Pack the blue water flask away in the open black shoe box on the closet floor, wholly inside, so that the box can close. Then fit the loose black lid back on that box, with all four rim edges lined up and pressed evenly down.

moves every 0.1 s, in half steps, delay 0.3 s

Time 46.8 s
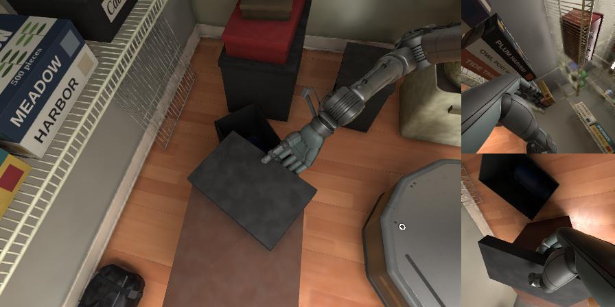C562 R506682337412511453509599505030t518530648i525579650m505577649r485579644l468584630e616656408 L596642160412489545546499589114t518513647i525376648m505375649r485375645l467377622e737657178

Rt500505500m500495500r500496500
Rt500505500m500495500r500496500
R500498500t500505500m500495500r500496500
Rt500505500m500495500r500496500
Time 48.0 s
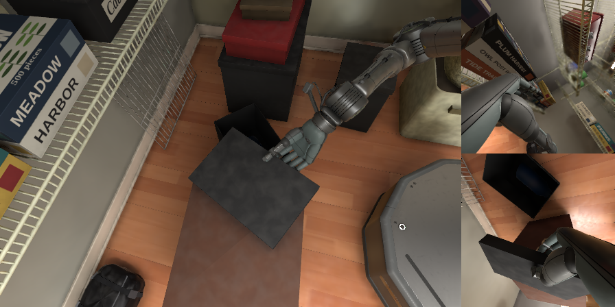C562 R506676337412508453507600504005t518546647i525574648m505563648r485567645l467581630e615652412 L596642160412489545546499589114t518513647i525376648m505375649r485375645l467377622e736657178

R506424515493500516500i500494498
R499456529491506516500
R490496558489514515500
R480528586487524508500
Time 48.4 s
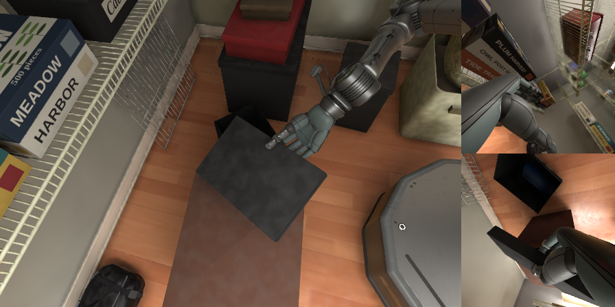C562 R508661339412502453502600501000t519548647i524566646m504565648r485563643l467578630e609636424 L596642160412488545546499589114t518513647i525376648m505375649r485375645l467377622e736657178

R476550606487530502500
R475558616488534498500t503533483m502486494l500499500
R474560620487536496500
R475562620486536498500
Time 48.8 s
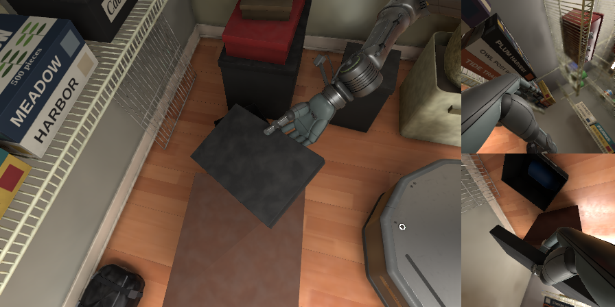C562 R506657347409493459494600496000t519548646i524567646m503565648r485563643l467578629e611626430 L596642160412488545546499589114t518513647i525376648m505375649r485375645l467377622e736657178

R479562622486536498500
R484568619488532498500
R487576616492528499500
R491590604500518500500
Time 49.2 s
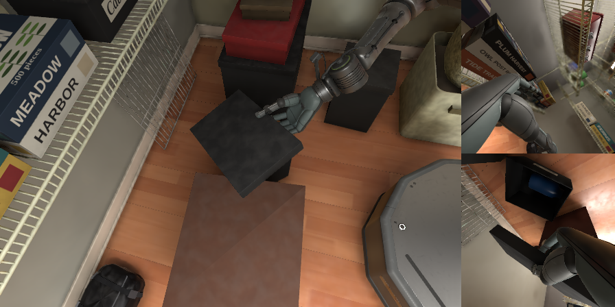C562 R502667367403492478494599489000t519548646i524567646m503565648r485563643l467577629e615622432 L596642161412489545546499589114t518513647i525376648m505375649r485375645l467377622e737657178

R496604589511506497500
R498610571523496493500t502533482m502485492l500499500
R500608552533486490500
R498596537535482488500
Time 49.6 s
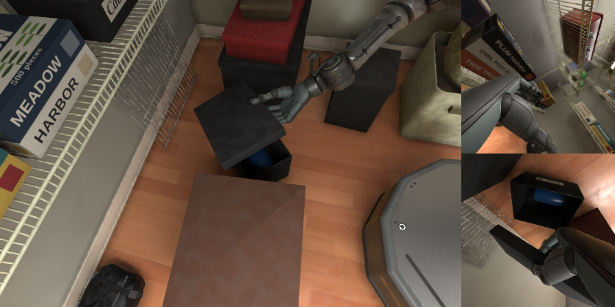C562 R499679387401492494493599485000t519548646i524567646m503565648r485563643l467577629e620625431 L596642161412489545546499589114t518513647i525376648m505375649r485375645l467377622e737657178

R500580525532482487500
R499556515524484491500t501532484r501499500l500499500
R499532508
hold
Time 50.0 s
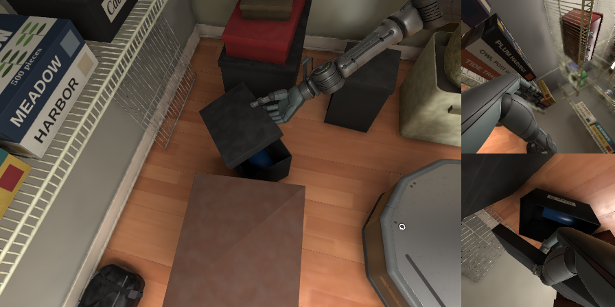C562 R499697397401497488497600500000t519549646i524568646m502565648r485562643l467576629e623634425 L596642161412489545546499589114t518513647i525376648m505375649r485375645l467377622e737657178

R500502500
hold
hold
hold
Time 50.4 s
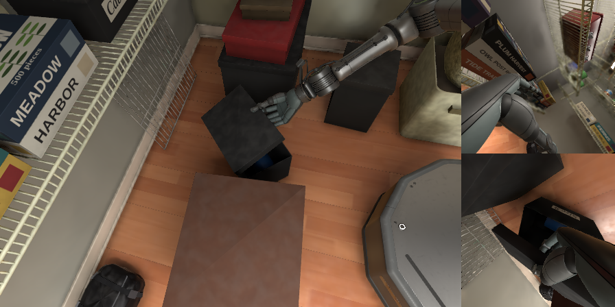C562 R498705399402503481501599511000t519549646i524568646m502565648r486562643l467575629e622638423 L596642161412489545546499589114t518513647i525376648m505375649r485375645l467377622e737657178

hold
Rt500532483i501493498m504484492l501499500
R502496501
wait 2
Rr500498499
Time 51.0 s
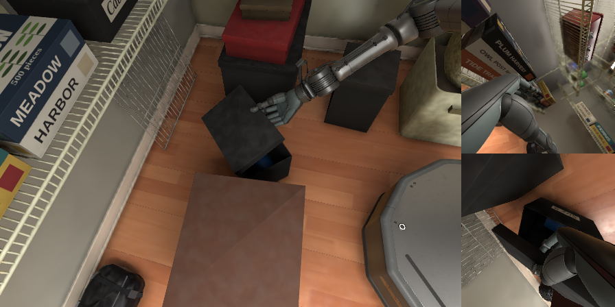C562 R499705398402503481501599511000t519549646i524568646m502565648r486562643l467575629e622638423 L596642161412489545546499589114t518513647i525376648m505375649r485375645l467377622e737657178

R500498500
Rt499531484i500493498
R500500500
R499514502502500501500
R499530502504500499500
R499542504506500500500
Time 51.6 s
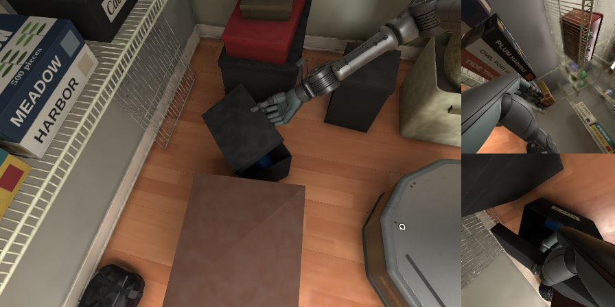C562 R499705399402503481501599511000t519549646i525569646m503565648r486562643l468574629e622638423 L596642161412489545546499589114t518513647i525376648m505375649r485375645l467377622e736657178

R498548506509498499500
R498548506508498501500t498531484m503483491r500497498
R499542504508498501500
R499528502
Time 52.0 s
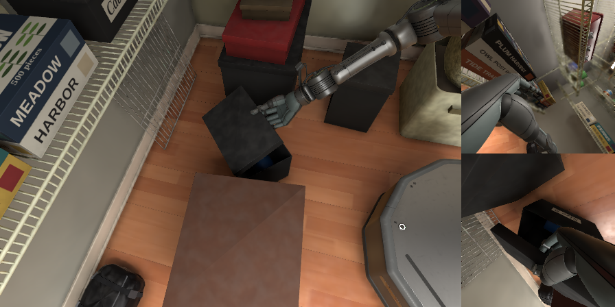C562 R498710399402504481501599513000t519549646i525569647m503565648r486562643l468574629e622641421 L596642161412489545546499589114t518513647i525376648m505375649r485375645l467377622e736657178

Rm505482490
R500504500
hold
Ri499494498m498484491
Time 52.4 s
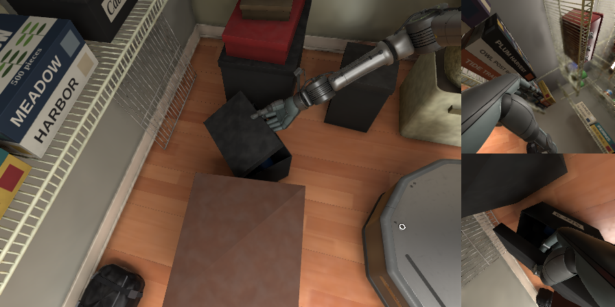C562 R498717400402504480501598518000t518549646i525569647m501565648r485560642l468574629e622647416 L596642161412489545546499589114t518513647i525376648m505375649r485375645l467377622e737657178

Ri499495499m497485492
R500496500
Rt501531484i500493498m501483491 L500506500
Re499502510 L500512500e500514500
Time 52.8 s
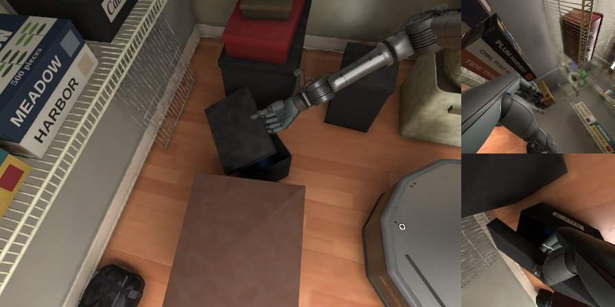C562 R498717400402505480501598518000t517549646i524568646m506566648r485561642l468574629e622648416 L596642161412489545546499589114t518513647i525376648m505375649r485375645l467377622e737657178

Re499504515 L501522498e501522498
R500496500m504482491e500508521 L500530500e501532496
Re498506525 L500536500e501538498
Rm505481490e497508528 L500542500e500544500
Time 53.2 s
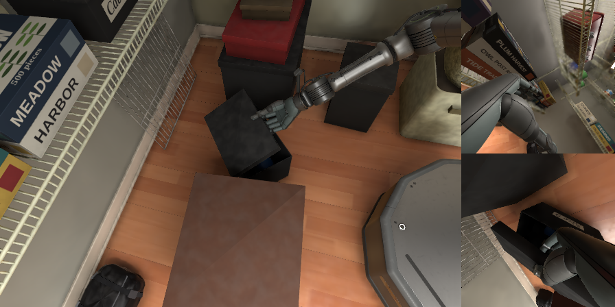C562 R498717400402505480501598518000t516549646i524569647m502565648r486561642l468574629e622648416 L596643161412489545546499589114t518513647i525376648m505375649r485375645l467377622e736657178

Re496508530 L500548500e500548500
Re494508532 L500552500e500552500
Rt502530485m502482490e494506532 L502554501e500554500
Re491504533 L502554501e500554500
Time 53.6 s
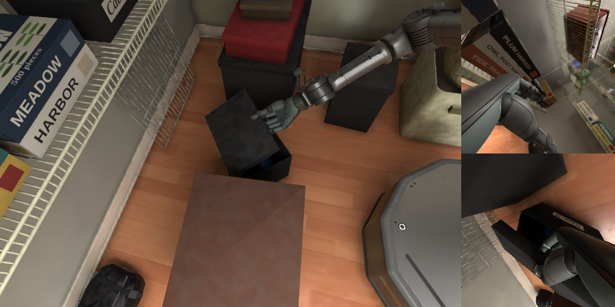C562 R498717400402505480501598518000t516549646i524569647m503565648r486561642l468574629e622649420 L596649160412489545546499589114t518513647i525376648m505375649r485375645l467377622e736663178

Rm500483491e489502532 L502552501e501554498
Ri499489495m495486493e488502530 L500550500e501552498
Re489500526 L501548498e501548498
R500498500e489498522 L501542498e500542500
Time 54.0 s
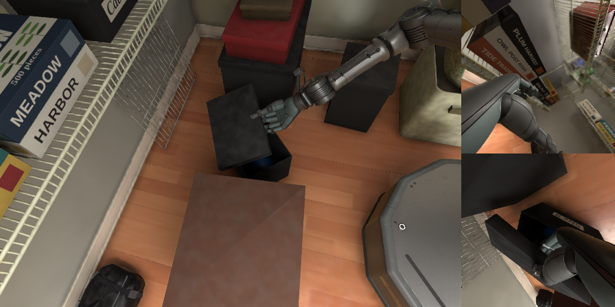C562 R498717400402505480501598518000t519548646i525567646m511566649r486561642l468574629e621650425 L596658161412489545546499589114t518513647i525376648m505375649r485375645l467377622e737672178

Rm499484492e490498518 L501536498e500536500
R500500500e491498514 L500528500e500528500
Rm501483491e492500510 L500520500e500522500
L500512500
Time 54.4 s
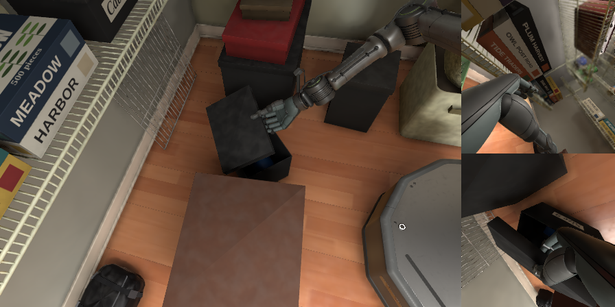C562 R498717400402505480501598518000t517549646i524567646m505565648r486561642l468574629e619650430 L596666161412488545546499589114t518513647i525376648m505375649r485375645l467377622e737680178

hold
hold
Rm505483491
hold
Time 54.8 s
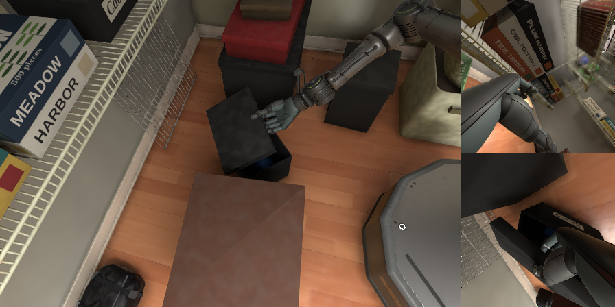C562 R498717400402505480501598518000t517549646i524567646m501564648r486560641l468574629e618650432 L596669161412489545546499589114t518513647i525376648m505375649r485375645l467377622e736684178

hold
R501498498500496500500
R501498498499492497500
R503498499499488497500
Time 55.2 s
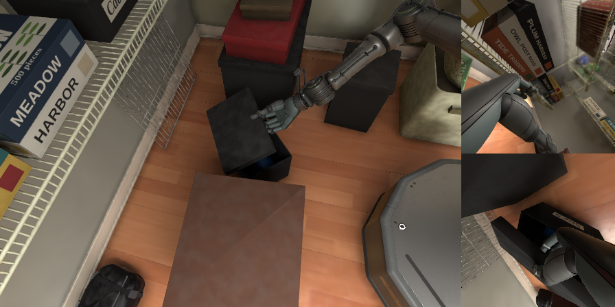C562 R498717400402505480501598518000t517548646i524567646m501564648r486560641l468574629e618650432 L596669161412489545546499589114t518513647i525376648m505375649r485375645l467377622e736684178

R501498498497486497500
R503500499497486497500
R501500498497486497500
R501498498499486497500
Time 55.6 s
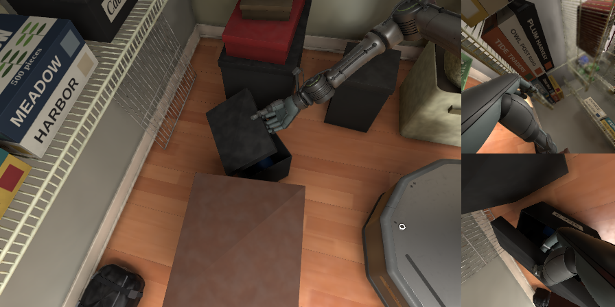C562 R498717399403506475501599517000t517549646i524567646m501564648r486560641l468574629e618648433 L596669161412489545546499589114t518513647i525376648m505375649r485375645l467377622e736684178

R501496498499486497500t501530485i500488495m505483490
hold
hold
hold
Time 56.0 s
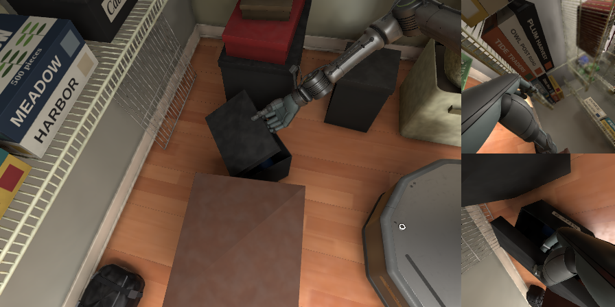C562 R499718399406507468502599516000t517549646i524567646m501564648r486560641l468574629e616645434 L596669161412489545546499589114t518513647i525376648m505375649r485375645l467377622e736684178

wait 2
R502498494499500502500
R506498489499498502500
R507498484
R508498482497498501500
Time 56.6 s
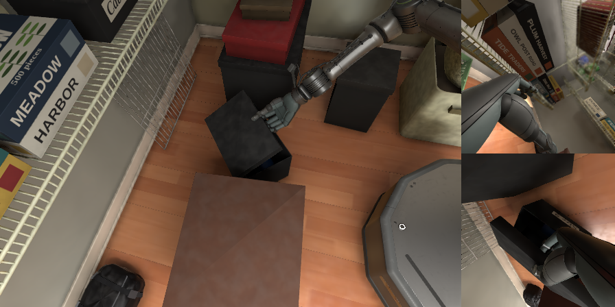C562 R499717399407508465502599515000t517548646i525567646m502564648r486560641l468574629e616643435 L596669161412489545546499589114t518513647i525376648m505375649r485375645l467377622e736684178

R508498482498498499500
R507498484
R508504488501496503500
R506510494505496504500
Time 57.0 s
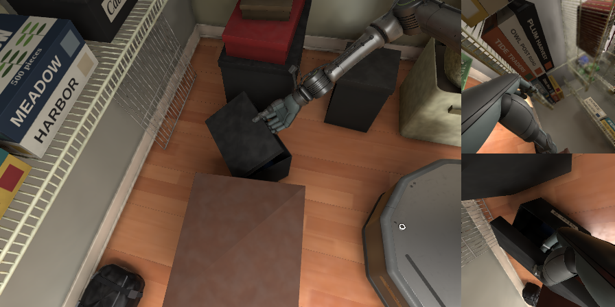C562 R500717396407507464502599515000t517548646i525567646m502564648r486560641l468574629e617644434 L596669161412489545546499589114t518513647i525376648m505375649r485375645l467377622e736684178

R506514496507494504500
R507514498509494505500
R511514506507496504500
R515510513
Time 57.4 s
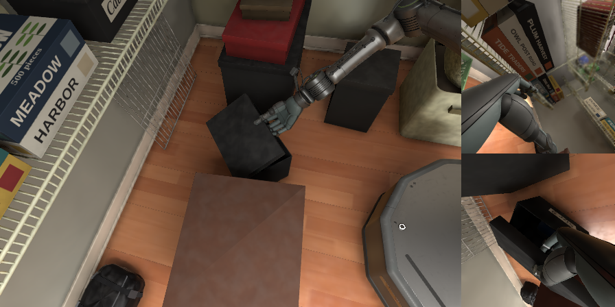C562 R501718394408507463501599515000t517548646i525567646m502564648r486560641l468574629e618646434 L596669161412489545546499589114t518513647i525376648m505375649r485375645l467377622e736684178

R515506518
R514504515
R509502511t501529486i499487495m504482490r500501500
hold
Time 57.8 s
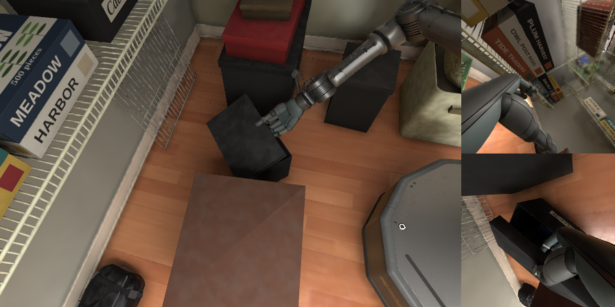C562 R502721395408506461498598520000t517548646i525567646m502564648r486560641l468574629e620649432 L596669161412489545546499589114t518513647i525376648m505375649r485375645l467377622e736684178

Rt500529486m503483491
R500498500500500500500t498530485i500488495m499487493r500502501
R500498500t499531485i500489495m498488494
hold
